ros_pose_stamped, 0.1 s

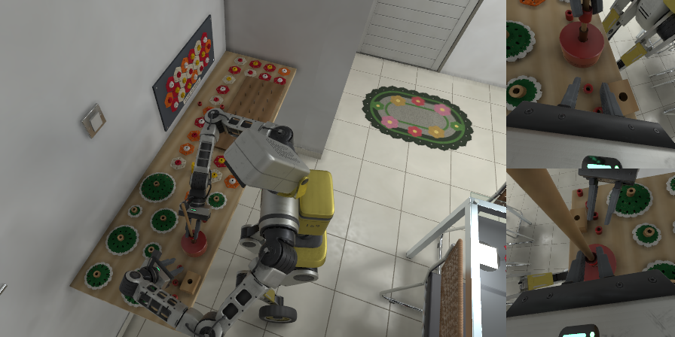R 358 86 109, 9 70 -71, 99 -13 0, 22. L 405 191 60, -45 -54 -71, -77 64 -1, 37. Base. Camera 127 577 1288, 2 -57 -82, -100 -7 3
right_pose: {position: {x: 0.3585, y: 0.0856, z: 0.1094}, orientation: {x: -0.694, y: -0.610, z: -0.288, w: 0.251}}
right_gripper: {position: 0.0217}
left_pose: {position: {x: 0.4048, y: 0.1907, z: 0.0602}, orientation: {x: 0.390, y: -0.838, z: 0.165, w: 0.345}}
left_gripper: {position: 0.0368}
base: {forward: 0.0000, left: 0.0000, turn_left: 0.000}

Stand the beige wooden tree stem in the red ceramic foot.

right_pose: {position: {x: 0.3587, y: 0.0860, z: 0.0919}, orientation: {x: -0.694, y: -0.610, z: -0.289, w: 0.250}}
right_gripper: {position: 0.0192}
left_pose: {position: {x: 0.4047, y: 0.1908, z: 0.0602}, orientation: {x: 0.390, y: -0.838, z: 0.165, w: 0.345}}
